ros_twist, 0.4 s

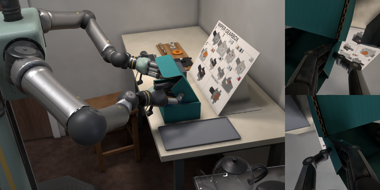R 611 -210 925, 95 24 -21, -20 96 20, 0, tips 0 -9 143, 23 6 146, 0 6 147, -23 5 147. L 637 -11 926, 85 -48 -21, 45 87 -19, 0, tips 0 8 143, 23 -6 146, 0 -6 147, -23 -7 147. Base. Camera 199 -1228 1579, 21 83 -51, 96 -28 -6

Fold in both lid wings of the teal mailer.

right_twist: {linear: {x: -0.003, y: -0.002, z: -0.006}, angular: {x: -0.01, y: -0.07, z: -0.01}}
right_gripper: {position: 0.000}
right_thumb: {thumb_x: 0.000, thumb_y: 0.000, thumb_z: 0.000}
right_index: {index_x: 0.000, index_y: 0.000, index_z: 0.000}
right_middle: {middle_x: 0.000, middle_y: 0.000, middle_z: 0.000}
right_ring: {ring_x: 0.000, ring_y: 0.000, ring_z: 0.000}
left_twist: {linear: {x: -0.004, y: 0.003, z: -0.005}, angular: {x: 0.00, y: -0.06, z: 0.00}}
left_gripper: {position: 0.000}
left_thumb: {thumb_x: 0.000, thumb_y: 0.000, thumb_z: 0.000}
left_index: {index_x: 0.000, index_y: 0.000, index_z: 0.000}
left_middle: {middle_x: 0.000, middle_y: 0.000, middle_z: 0.000}
left_ring: {ring_x: 0.000, ring_y: 0.000, ring_z: 0.000}
cmd_vel: {linear: {x: 0.000, y: 0.000}, angular: {z: 0.000}}
